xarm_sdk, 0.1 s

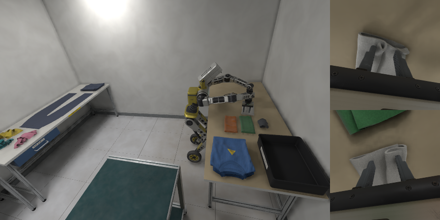R 537 -55 836, 0 0 -100, -99 16 0, 46. L 592 157 838, 6 -1 -100, 99 -16 6, 40. Base. Camera 148 -1687 1913, -29 79 -54, 96 26 -13
right.set_servo_cartesian([536.9, -54.7, 835.6, 180.0, 0.0, -99.1])
right.set_gripper_position(357)
left.set_servo_cartesian([592.2, 157.0, 837.9, 176.4, -0.3, 81.0])
left.set_gripper_position(313)
base.move(0.0, 0.0, 0.0)

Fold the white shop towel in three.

right.set_servo_cartesian([538.8, -55.7, 836.6, 180.1, 0.0, -99.1])
right.set_gripper_position(385)
left.set_servo_cartesian([594.1, 157.0, 839.9, 175.9, -0.3, 81.0])
left.set_gripper_position(384)
base.move(-0.1, -0.1, 0.0)
